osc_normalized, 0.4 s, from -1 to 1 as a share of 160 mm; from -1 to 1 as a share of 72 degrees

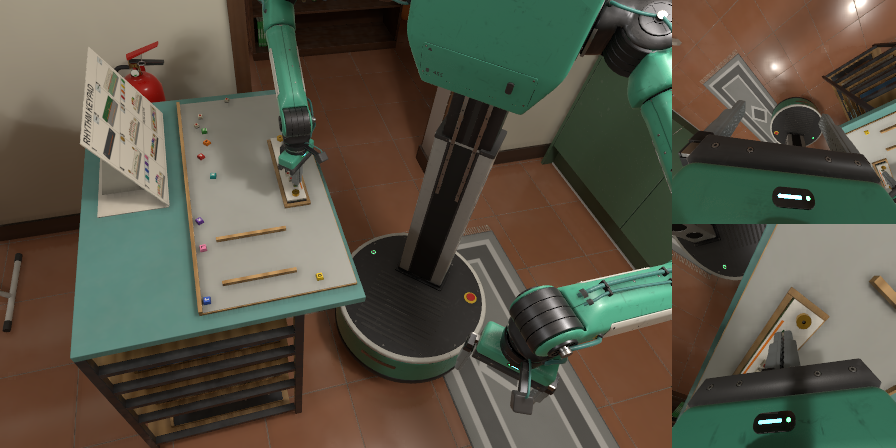R 216 -395 61, 0 1 -100, 100 -1 0, 2. L 630 246 303, 0 0 -100, 0 -100 0, 110. Base. Camera 1039 115 1063, -57 -26 -78, -48 87 6

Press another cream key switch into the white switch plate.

[0.001, 0.001, -0.046, 0.000, 0.000, 0.000, 1.00, 0.000, 0.000, 0.000, 0.000, 0.000, 0.000, -1.00, 0.000, 0.000, 0.000]
